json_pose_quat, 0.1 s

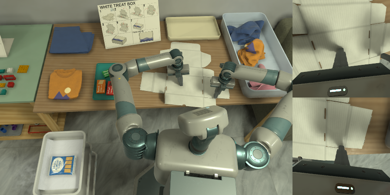R 550 -197 789, 1 0 -100, -2 -100 0, 0. L 627 21 775, 0 -26 -97, 0 -97 26, 0. Base. Camera -260 169 1981, 53 5 -85, 11 -99 1
{"right": {"position": [0.550, -0.197, 0.789], "rotation": [0.000, 1.000, -0.012, 0.003], "gripper": 0.000}, "left": {"position": [0.627, 0.021, 0.775], "rotation": [0.130, 0.992, -0.002, 0.000], "gripper": 0.000}, "base": [0.000, 0.000, 0.000]}

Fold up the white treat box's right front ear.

{"right": {"position": [0.520, -0.222, 0.784], "rotation": [0.001, 0.999, -0.034, -0.003]}, "left": {"position": [0.628, 0.020, 0.767], "rotation": [0.131, 0.991, -0.002, 0.002]}}
